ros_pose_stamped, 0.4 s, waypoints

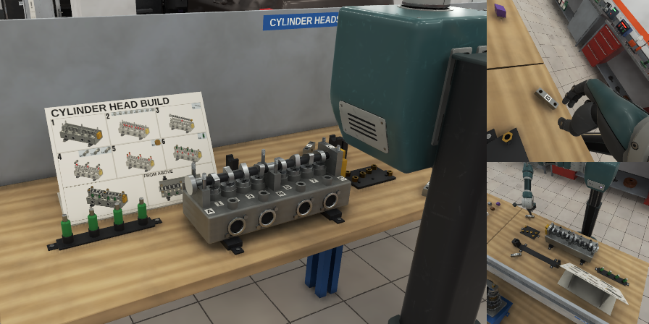R 363 -447 117, 1 1 -100, -82 -57 -2, 28, tips 15 25 125, 23 68 125, 7 68 125, -10 40 66, -21 39 60. Base. Camera -462 587 640, 79 -44 -42, -48 -88 3
pose: {position: {x: 0.3633, y: -0.4470, z: 0.1169}, orientation: {x: -0.886, y: 0.464, z: -0.005, w: 0.006}}
gripper: {position: 0.0282}
thumb: {thumb_x: 0.0150, thumb_y: 0.0250, thumb_z: 0.1245}
index: {index_x: 0.0235, index_y: 0.0679, index_z: 0.1253}
middle: {middle_x: 0.0067, middle_y: 0.0685, middle_z: 0.1250}
ring: {ring_x: -0.0098, ring_y: 0.0399, ring_z: 0.0659}
little: {little_x: -0.0211, little_y: 0.0387, little_z: 0.0600}
base: {forward: 0.0000, left: 0.0000, turn_left: 0.000}

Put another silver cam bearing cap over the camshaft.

pose: {position: {x: 0.3482, y: -0.5026, z: 0.0856}, orientation: {x: -0.848, y: 0.530, z: -0.007, w: 0.005}}
gripper: {position: 0.0278}
thumb: {thumb_x: 0.0148, thumb_y: 0.0250, thumb_z: 0.1245}
index: {index_x: 0.0234, index_y: 0.0681, index_z: 0.1253}
middle: {middle_x: 0.0066, middle_y: 0.0678, middle_z: 0.1250}
ring: {ring_x: -0.0098, ring_y: 0.0398, ring_z: 0.0658}
little: {little_x: -0.0208, little_y: 0.0386, little_z: 0.0601}
base: {forward: 0.0000, left: -0.0001, turn_left: 0.000}
